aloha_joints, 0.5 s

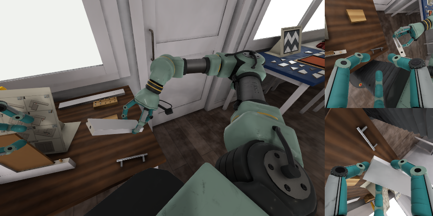R joints 104 66 -100 124 -79 68 123, 389 -171 179, 0 63 -78, 0 78 63, 55, tips 0 -32 145, 33 19 146, -32 19 146. L joints 93 47 -66 107 -85 88 -53, 452 89 301, -1 -71 -71, -1 -71 71, 46, tips 0 31 146, 27 -15 146, -27 -15 146. Torso joints 279. Base. Head -40 42. Camera 89 -55 541, 56 -48 -67, -65 -76 0
[1.629, 0.822, -1.158, 1.865, -1.480, 1.531, -0.917, 0.33, 0.000, 0.031, 0.146, 0.027, -0.015, 0.146, -0.027, -0.015, 0.146, 1.823, 1.149, -1.738, 2.170, -1.371, 1.180, 2.141, 0.39, 0.000, -0.032, 0.145, 0.033, 0.019, 0.146, -0.032, 0.019, 0.146, 0.279, 0.000, 0.000, 0.000, -0.705, 0.732]

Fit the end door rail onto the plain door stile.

[1.634, 0.822, -1.156, 1.865, -1.478, 1.535, -0.916, 0.33, 0.000, 0.031, 0.146, 0.027, -0.016, 0.146, -0.027, -0.015, 0.146, 1.753, 0.827, -1.716, 2.011, -1.338, 0.938, 2.342, 0.28, 0.000, -0.026, 0.143, 0.001, 0.013, 0.134, 0.000, 0.012, 0.134, 0.277, 0.000, 0.000, 0.000, -0.704, 0.732]
